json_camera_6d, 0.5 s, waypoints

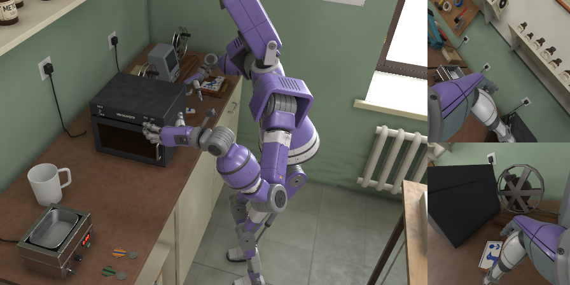R -118 -212 2055, -1 100 -6, -100 -2 -4, 65, tips 15 -8 124, 15 100 125, 6 44 74, -10 40 66. L -159 -69 1311, -41 -45 79, 90 -33 29, 96, tips 15 12 123, 21 -106 124, 4 -106 125, -13 -107 122. Base. Camera 1205, 4 -77 -63
{"right": {"position": [-0.118, -0.212, 2.055], "rotation": [0.043, -0.064, -0.997, -0.999, -0.017, -0.042], "gripper": 0.065, "thumb": [0.015, -0.008, 0.124], "index": [0.015, 0.100, 0.125], "middle": [0.006, 0.044, 0.074], "ring": [-0.010, 0.040, 0.066]}, "left": {"position": [-0.159, -0.069, 1.311], "rotation": [-0.130, -0.831, -0.541, 0.901, -0.327, 0.286], "gripper": 0.096, "thumb": [0.015, 0.012, 0.123], "index": [0.021, -0.106, 0.124], "middle": [0.004, -0.106, 0.125], "ring": [-0.013, -0.107, 0.122]}, "base": [0.000, 0.000, 0.000]}

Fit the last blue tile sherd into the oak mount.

{"right": {"position": [-0.126, -0.205, 2.045], "rotation": [0.045, -0.062, -0.997, -0.999, -0.019, -0.043], "gripper": 0.065, "thumb": [0.015, -0.008, 0.124], "index": [0.015, 0.100, 0.125], "middle": [0.006, 0.044, 0.074], "ring": [-0.010, 0.040, 0.066]}, "left": {"position": [-0.159, -0.068, 1.311], "rotation": [-0.133, -0.830, -0.541, 0.900, -0.330, 0.286], "gripper": 0.096, "thumb": [0.015, 0.012, 0.123], "index": [0.021, -0.106, 0.124], "middle": [0.004, -0.106, 0.125], "ring": [-0.013, -0.107, 0.122]}, "base": [0.000, 0.000, 0.000]}
